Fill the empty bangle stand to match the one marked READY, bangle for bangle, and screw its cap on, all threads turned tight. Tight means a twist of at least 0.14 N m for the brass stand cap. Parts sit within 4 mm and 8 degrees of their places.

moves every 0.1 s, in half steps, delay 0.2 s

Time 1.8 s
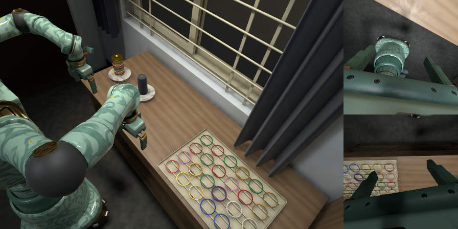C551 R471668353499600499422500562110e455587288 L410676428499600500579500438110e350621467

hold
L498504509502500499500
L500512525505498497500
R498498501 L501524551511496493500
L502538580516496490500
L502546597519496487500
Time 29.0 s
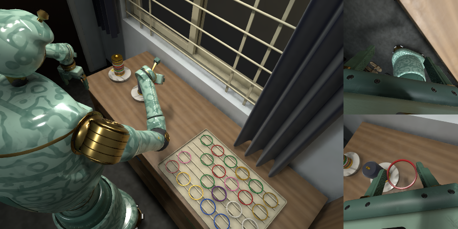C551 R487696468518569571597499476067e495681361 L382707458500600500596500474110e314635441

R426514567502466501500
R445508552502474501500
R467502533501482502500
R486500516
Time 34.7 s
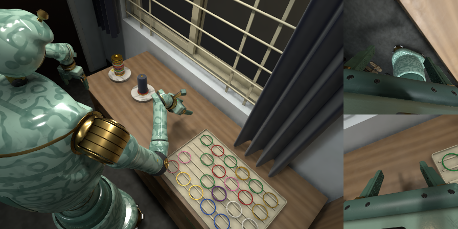C551 R530713432562568539552501415081e494691340 L382707458500600500596500474110e314635441

R555530440499536498500
R557530440500536500500
R557530440500536500500
R555530440500536500500
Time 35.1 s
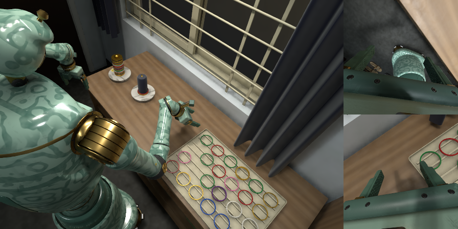C551 R544721417571568517523500403081e492692337 L382707458500600500596500474110e314635441

R551530441500536500500
R548526446498534501500
R535518460498524501500
R523512476500516500500
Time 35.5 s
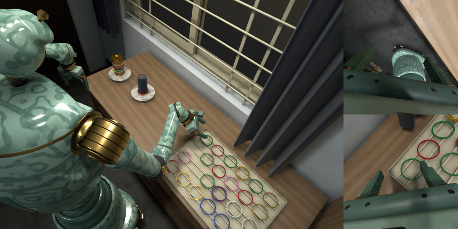C551 R556728404573568497496500400081e492692337 L382707458500600500596500474110e314635441

R511506487
hold
hold
hold
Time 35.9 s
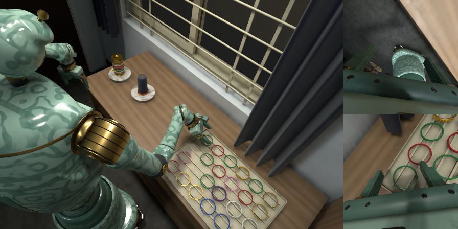C551 R560730399572569490486500401081e493692338 L382707458500600500596500474110e314635441

hold
R498508501
R498518499
R499530496
R499538496
R499532498
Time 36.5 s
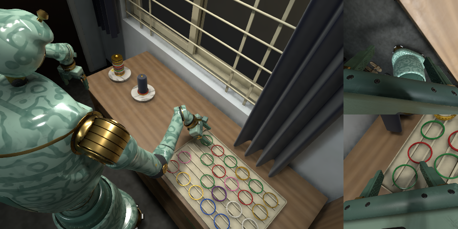C551 R560732399572569490486500401081e493692338 L382707458500600500596500474110e314635441

R500522500
R500512500
R500506500
hold
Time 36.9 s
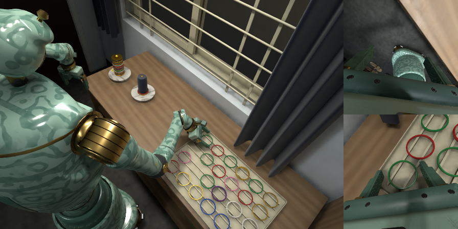C551 R560739399572568490486500401081e493691338 L382707458500600500596500474110e314635441

hold
R499500498500500500484
hold
hold
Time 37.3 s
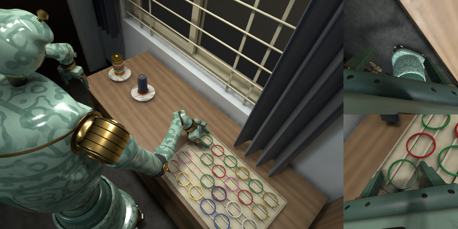C551 R560740399572568490486500401081e493691339 L382707458500600500596500474110e314635441

R500500500500500500497
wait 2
R498496501
R498482501500494500500
R499464502500488500500
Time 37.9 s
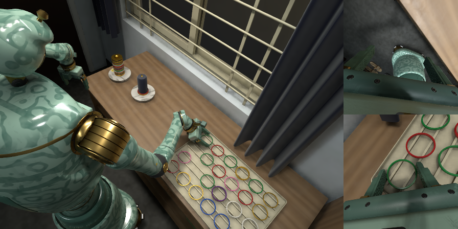C551 R560740399572568490486500401067e493691339 L382707458500600500596500474110e314635441

R492440517500478500500
R481424538500470500500
R470426558500466500500
R461434574499464498500
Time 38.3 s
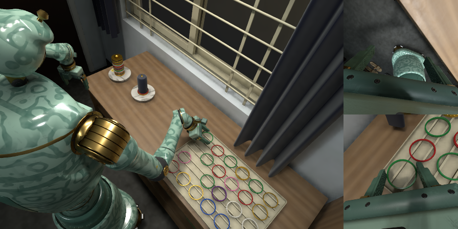C551 R559732401573568497496500400067e494692335 L382707458500600500596500474110e314635441

R458438583499462498500
R456440584502462499500
R455440582502464501500
R453438582501464502500
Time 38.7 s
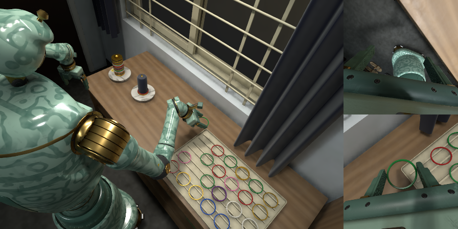C551 R551717416571568516523499403067e496690338 L382707458500600500596500474110e314635441

R454438584500462500500
R455440582500462500500
R453442581500462500500
R449442582502462499500
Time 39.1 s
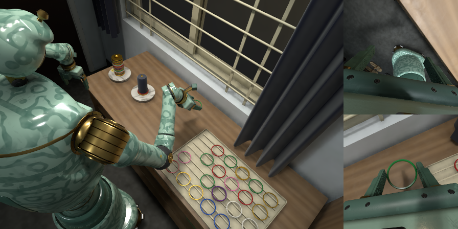C551 R541704435564568536549500413067e498687346 L382707458500600500596500474110e314635441

R440450580502462501500
R428460573501462502500
R415478563500462500500
R405494554502464499500e481496523
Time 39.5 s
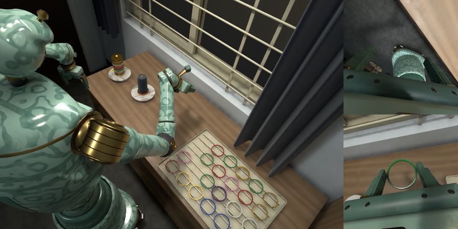C551 R530692453551568552572500430067e500681357 L382707458500600500596500474110e314635441

R399510539502464501500e478506512
R396522529501462502500e482508503
R397530527500462500500
R396530529500462500500
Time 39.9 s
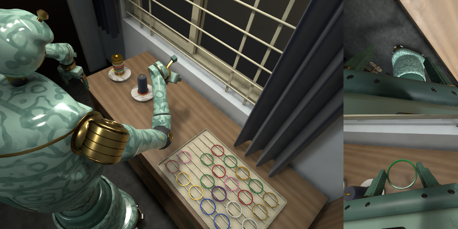C551 R509691465535568565588500453067e497679362 L382707458500600500596500474110e314635441

R398528537501462502500
R402522544501462502500
R406518551501464502500e473482540
R417514555500466500500e470476545
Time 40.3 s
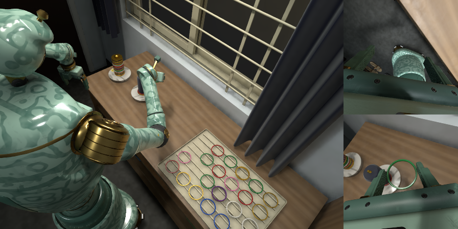C551 R487697472515568572598499480067e494679365 L382707458500600500596500474110e314635441

R437508545500474500500
R462502530501484502500
R483500513501492502500
hold
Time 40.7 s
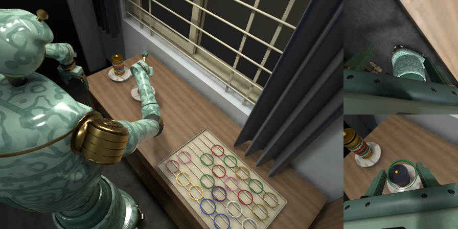C551 R469700484497569573600499504067e488674374 L382707458500600500596500474110e314635441

hold
hold
R500512500
R500524500
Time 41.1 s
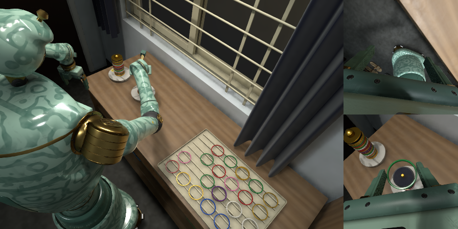C551 R467700485494568573600500508067e487673376 L382707458500600500596500474110e314635441

R499528498
R499528498
R500524500
R500520500
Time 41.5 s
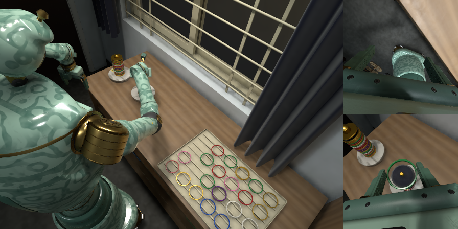C551 R467705485494568573600500508067e487673375 L382707458500600500596500474110e314635441

R499524498
R501536498
R500556500
R500572500
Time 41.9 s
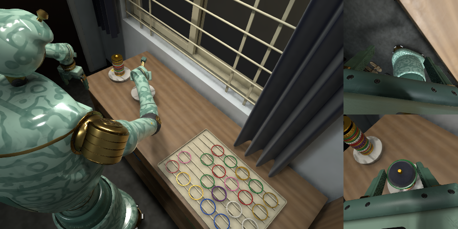C551 R467711485494568573600500508067e486674375 L382707458500600500596500474110e314635441

R499576498
R499574498
R499554498
R499532498500500500514
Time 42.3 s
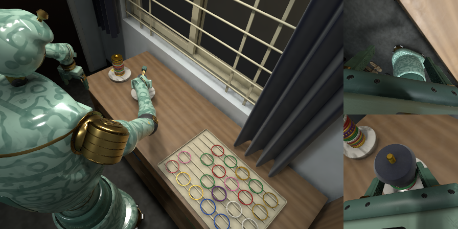C551 R467725486494568573600500508067e483675375 L382707458500600500596500474110e314635441

R499514498e502494506
hold
hold
R501498498
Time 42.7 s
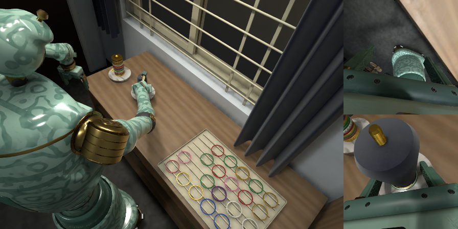C551 R467733485494568573600500508081e481674377 L382707458500600500596500474110e314635441

R501490487
R503482472
R507466449
R510452427
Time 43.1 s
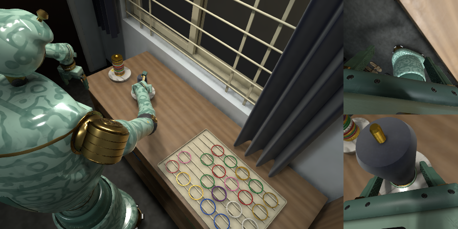C551 R467732484494568573600500508081e482675376 L382707458500600500596500474110e314635441

R524448419500508500500
R539452420500518500500e534532423
R549456425500526500500e519530429
R556458428500534500500e508526436
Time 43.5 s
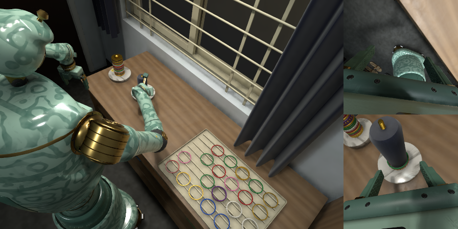C551 R471722468497568573600500503081e493682361 L382707458500600500596500474110e314635441

R560458429500538500500e502522444
R560460429500538500500e497520447
R559464427500538500500e493518448
R560468422499538498500e489518449
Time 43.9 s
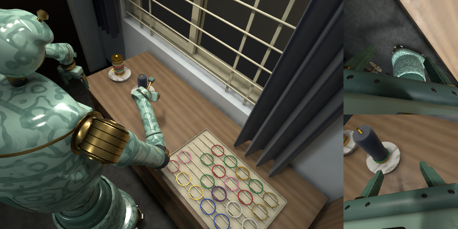C551 R483712452515568572598500479081e495688346 L382707458500600500596500474110e314635441

R555476417499538498500e484518446
R552486414498538501500e480518445
R551494410498538501500e477516442
R549502409499538498500
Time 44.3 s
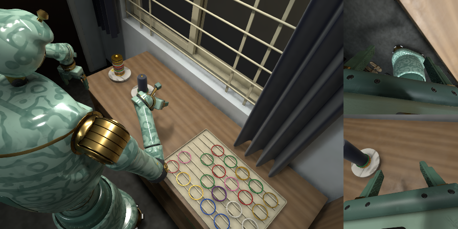C551 R494707437532568566590500456081e494692334 L382707458500600500596500474110e314635441

R544512406499538498500
R539520405498538501500
R535526406498538501500
R532532407499538498500
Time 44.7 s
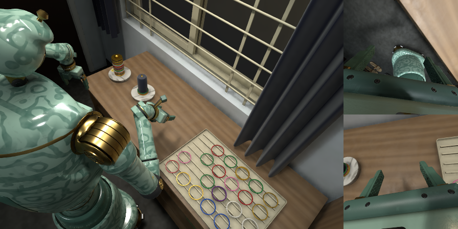C551 R505707414551568553572501431081e489695320 L382707458500600500596500474110e314635441

R532534407499538498500
R531532405498538501500
R529532406498538501500
R529534406499538498500
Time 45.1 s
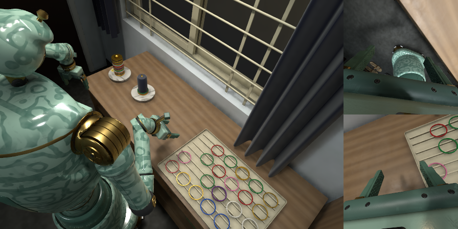C551 R512714394563568537550501413081e483695306 L382707458500600500596500474110e314635441

R531534405499538498500
R530534403498538501500
R529534406498538501500
R527534406498538501500
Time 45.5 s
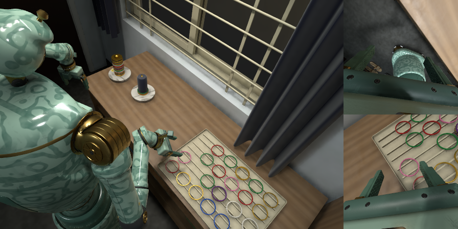C551 R519720373571568518524501403081e476692293 L382707458500600500596500474110e314635441

R528532408498538501500
R527530412500534500500
R518524433500526500500
R512516458498518501500
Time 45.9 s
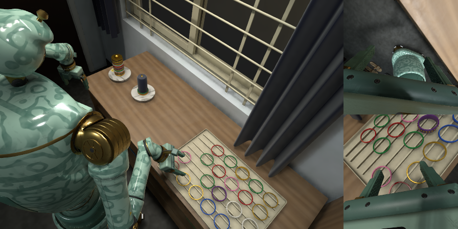C551 R525727353573568498497500400081e469690285 L382707458500600500596500474110e314635441

R505508478
hold
hold
hold
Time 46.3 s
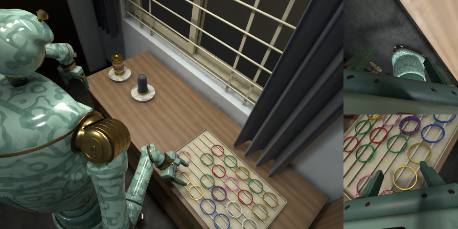C551 R527730345572568490486500401081e466688282 L382707458500600500596500474110e314635441

R500508500
R498518501
R498530499
R498540499
R498534499
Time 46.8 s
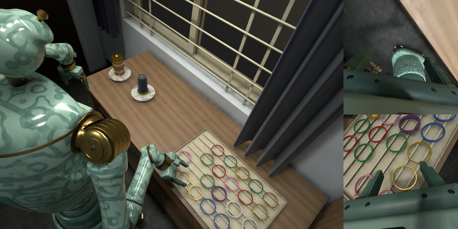C551 R527732346572568490486500401081e466688282 L382707458500600500596500474110e314635441

R498522501
R500512500
R500508500
hold
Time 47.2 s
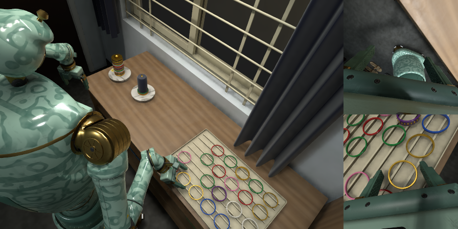C551 R526739345572568489486500401081e467689283 L382707458500600500596500474110e314635441

hold
R500498500500500500484
hold
hold
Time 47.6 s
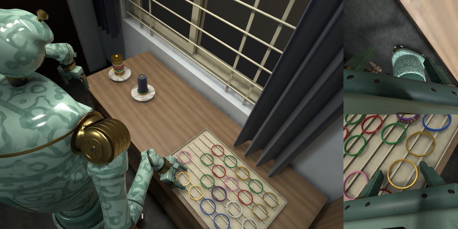C551 R527740345572568490486500401081e467689283 L382707458500600500596500474110e314635441

R499500498500500500496
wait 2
R500496500
R500482500500496500500
R497466503502488499500
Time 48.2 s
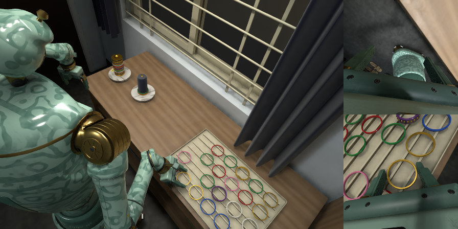C551 R526740345572568490486500401067e467689283 L382707458500600500596500474110e314635441

R480448518502480499500
R458438538500472500500
R436450556498468499500
R423468568499466498500
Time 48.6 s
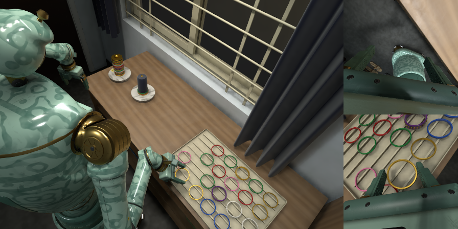C551 R523731348573569498497500400067e468686279 L382707458500600500596500474110e314635441

R418476573502464499500
R418476575500464500500
R424476582500466500500
R428474587501466502500
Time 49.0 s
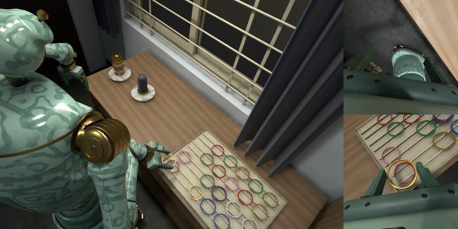C551 R507724363571568517523500403067e467687281 L382707458500600500596500474110e314635441

R436474593501464502500
R445474599502464499500
R456474602502464499500
R464472607501464502500
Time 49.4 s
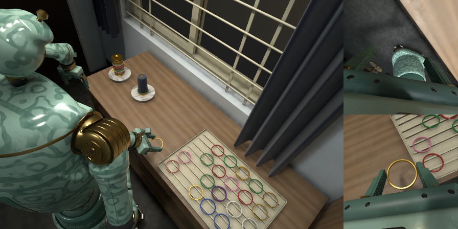C551 R492718382564568534548499412067e467693291 L382707458500600500596500474110e314635441

R471474611501464502500
R477474611500464500500
R481472610500464500500
R483472610502464501500
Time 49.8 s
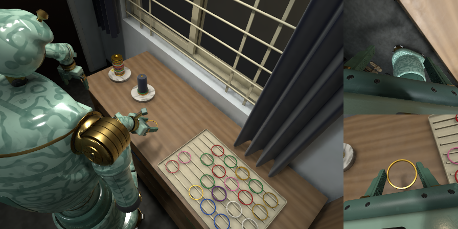C551 R485713406553568550569499427067e470698309 L382707458500600500596500474110e314635441

R484472612502464501500
R483472610501464502500
R483472610501464502500
R481472610501464502500
